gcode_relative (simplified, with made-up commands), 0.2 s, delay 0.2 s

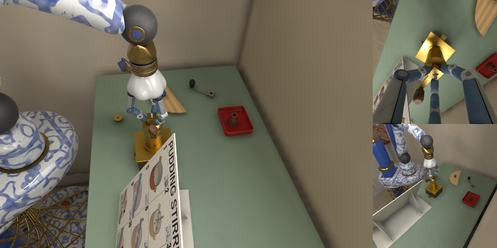R 356 -276 187, 1 -4 -100, 88 -47 3, 25, tips 0 -18 146, 19 11 146, -18 10 147. Base. Camera 83 -666 699, 48 45 -75, 72 -69 4

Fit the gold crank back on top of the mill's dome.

G91 G1 X0.0 Y0.0 Z0.0 A0.0 B0.0 C0.0 S30.1
M100 (thumb) 0.0 -2.0 0.5
M100 (index) 1.6 0.8 0.1
M100 (middle) -2.3 1.4 0.6
